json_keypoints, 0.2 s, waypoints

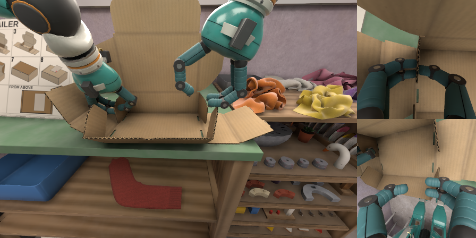R 446 -40 949, 11 36 -92, 0 -93 -37, 30, tips 0 -24 129, 12 23 131, -12 23 131. L 538 166 884, 51 -2 -86, -3 -100 1, 0, tips 0 9 128, 12 -6 129, -12 -6 131. Base. Head 0 29. Camera 197 0 1040, 88 0 -48, 0 -100 0
{"right": {"points": [432.6, -83.3, 1059.6, 446.3, -16.2, 957.9, 446.0, -62.9, 939.4], "thumb": [0.0, -24.0, 129.3], "index": [11.5, 23.3, 130.6], "middle": [-11.5, 23.4, 130.9]}, "left": {"points": [476.6, 168.4, 987.1, 537.4, 155.7, 883.9, 538.0, 175.7, 883.7], "thumb": [0.0, 9.0, 127.9], "index": [11.5, -6.0, 129.3], "middle": [-11.5, -6.0, 130.6]}, "base": [0.0, 0.0, 0.000], "head": [0.000, 0.498]}

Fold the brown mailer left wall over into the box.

{"right": {"points": [452.6, -82.5, 1049.9, 466.3, -15.8, 947.9, 466.0, -63.3, 929.5], "thumb": [0.0, -24.1, 130.0], "index": [11.5, 23.1, 130.5], "middle": [-11.5, 23.4, 130.6]}, "left": {"points": [474.9, 168.1, 978.5, 533.7, 155.9, 874.2, 534.2, 175.9, 874.1], "thumb": [0.0, -3.1, 119.3], "index": [11.5, 5.0, 123.4], "middle": [-11.5, 6.9, 121.7]}, "base": [0.8, -0.5, 0.001], "head": [-0.005, 0.489]}
